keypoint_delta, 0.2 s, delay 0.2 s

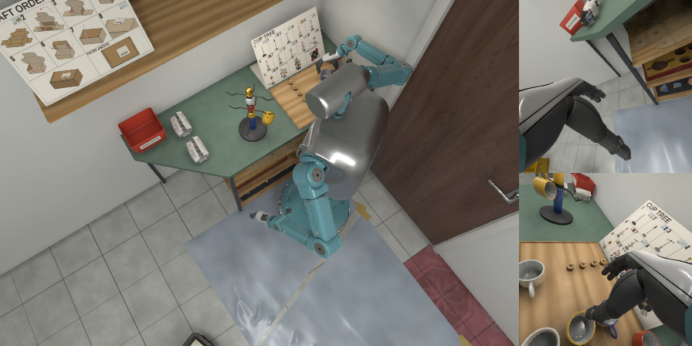R 311 1654 1219, -1 97 -24, -96 6 28, 69, tips 15 4 125, 24 89 126, 6 89 126. L -40 1851 449, 0 100 0, 89 0 -46, 96, tips 15 12 123, 21 -106 124, 4 -106 125. Base. Camera 2586, -3 93 36, 100 3 0

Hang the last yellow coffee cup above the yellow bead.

R546539474510512558497502546t500500500i500500500m500500500 L500500500i500500500m500500500 B500500500
